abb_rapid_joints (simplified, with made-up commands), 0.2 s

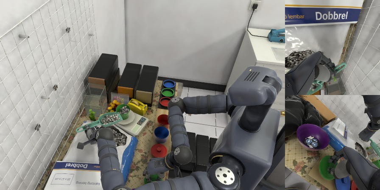R joints 73 -14 -92 108 37 -100 91, 317 205 58, 0 0 -100, 91 42 0, 13, tips 15 33 124, 24 59 125, 6 62 125, -10 41 57, -21 41 52. L joints 92 46 -101 92 -115 38 34, 714 178 141, 89 -44 -10, 7 -7 99, 0, tips 15 -38 124, 21 -52 126, 4 -51 126, -12 -50 121, -28 -48 109. Torso joints 511. Base. Camera 125 691 1044, 36 -65 -67, -86 -50 3
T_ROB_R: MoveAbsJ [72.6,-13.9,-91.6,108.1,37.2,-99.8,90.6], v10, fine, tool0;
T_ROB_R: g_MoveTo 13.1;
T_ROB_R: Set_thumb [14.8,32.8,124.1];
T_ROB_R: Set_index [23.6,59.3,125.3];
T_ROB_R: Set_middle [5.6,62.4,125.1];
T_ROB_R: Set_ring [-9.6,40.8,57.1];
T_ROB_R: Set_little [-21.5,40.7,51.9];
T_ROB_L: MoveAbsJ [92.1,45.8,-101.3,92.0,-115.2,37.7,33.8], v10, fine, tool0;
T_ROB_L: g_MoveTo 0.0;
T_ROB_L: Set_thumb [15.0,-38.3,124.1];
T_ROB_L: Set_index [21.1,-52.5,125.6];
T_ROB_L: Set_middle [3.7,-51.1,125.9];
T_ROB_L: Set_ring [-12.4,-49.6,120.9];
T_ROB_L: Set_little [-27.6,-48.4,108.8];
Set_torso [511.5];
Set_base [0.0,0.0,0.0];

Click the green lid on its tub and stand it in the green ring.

T_ROB_R: MoveAbsJ [78.3,-13.3,-88.6,108.8,43.0,-99.7,90.7], v200, fine, tool0;
T_ROB_R: g_MoveTo 0.0;
T_ROB_R: Set_thumb [15.1,44.3,120.9];
T_ROB_R: Set_index [22.8,53.8,123.8];
T_ROB_R: Set_middle [5.6,56.4,123.0];
T_ROB_R: Set_ring [-9.7,41.3,56.6];
T_ROB_R: Set_little [-21.4,41.6,51.0];
T_ROB_L: MoveAbsJ [92.1,45.8,-101.3,92.0,-115.0,37.7,33.7], v10, fine, tool0;
T_ROB_L: Set_thumb [15.1,-66.9,110.6];
T_ROB_L: Set_index [20.0,-39.6,120.3];
T_ROB_L: Set_middle [4.1,-43.9,122.4];
T_ROB_L: Set_ring [-11.7,-45.6,118.8];
T_ROB_L: Set_little [-27.7,-45.6,107.8];
